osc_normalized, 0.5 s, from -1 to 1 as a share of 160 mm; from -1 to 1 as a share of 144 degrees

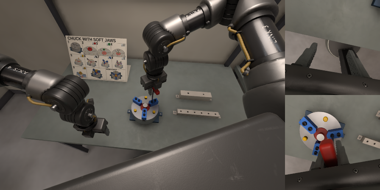R 442 -176 1023, 1 -2 -100, 16 -99 2, 17. L 332 121 973, 0 0 -100, -38 -92 0, 69. Base. Head -17 56. Camera 119 -21 1510, 54 -17 -83, -30 -96 0

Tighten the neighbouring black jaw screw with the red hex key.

[-0.012, -0.053, 0.074, -0.001, 0.004, 0.288, 1.00, 0.000, 0.000, 0.000, 0.000, 0.000, 0.000, -0.26, 0.000, 0.000, 0.000, 0.000, 0.000]
